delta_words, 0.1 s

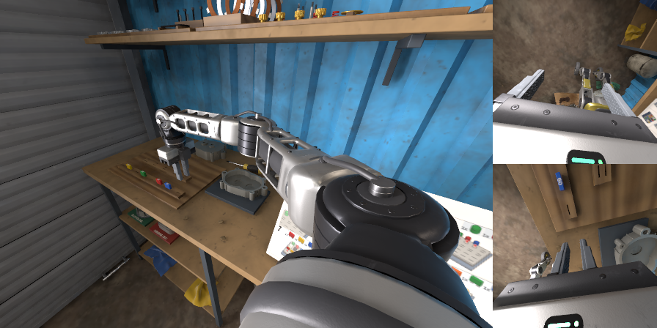R -227 377 532, 0 100 0, 53 0 85, 21. L -413 152 -186, 0 100 0, 53 0 85, 110. Base. Head -58 32. Camera 506, 0 53 85, 100 0 0

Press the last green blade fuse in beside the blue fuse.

R right 0 tipaway 0 B502500500 E501500
